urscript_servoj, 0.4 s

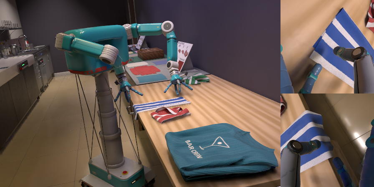R joints 81 -5 -114 101 52 -98 -16, 300 -30 847, 59 -31 -74, -65 36 -67, 34, tips 0 -24 123, 93 0 112, 0 24 123, -96 0 109. L joints 83 51 -133 95 -45 -16 -27, 510 247 842, 50 -44 -75, 62 -42 66, 33, tips 0 23 123, 96 0 108, 0 -23 123, -96 0 108. Torso joints 529. Base. Camera 1485 -1115 1357, -67 68 -29, 73 68 -11
servoj([1.4208, -0.0872, -1.9928, 1.7638, 0.9067, -1.7149, -0.2804]) # right
rq_move(186) # right
set_thumb([0.000, -0.024, 0.123]) # right
set_index([0.093, 0.000, 0.112]) # right
set_middle([0.000, 0.024, 0.123]) # right
set_ring([-0.096, 0.000, 0.109]) # right
servoj([1.4417, 0.8907, -2.3169, 1.6514, -0.7791, -0.2867, -0.4633]) # left
rq_move(188) # left
set_thumb([0.000, 0.023, 0.123]) # left
set_index([0.096, 0.000, 0.108]) # left
set_middle([0.000, -0.023, 0.123]) # left
set_ring([-0.096, 0.000, 0.108]) # left
set_torso([0.529])
set_base([0.000, 0.000, 0.0000])

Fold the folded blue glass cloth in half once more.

servoj([1.4624, 0.0264, -2.0738, 2.1016, 0.6369, -1.7268, -0.0571]) # right
rq_move(173) # right
set_thumb([0.000, -0.028, 0.123]) # right
set_index([0.096, 0.000, 0.108]) # right
set_middle([0.000, 0.027, 0.123]) # right
servoj([1.6184, 0.9640, -2.4580, 1.8215, -0.6630, -0.2472, -0.5329]) # left
rq_move(178) # left
set_thumb([0.000, 0.026, 0.123]) # left
set_index([0.098, 0.000, 0.108]) # left
set_middle([0.000, -0.025, 0.123]) # left
set_torso([0.527])
set_base([0.000, 0.000, 0.0001])
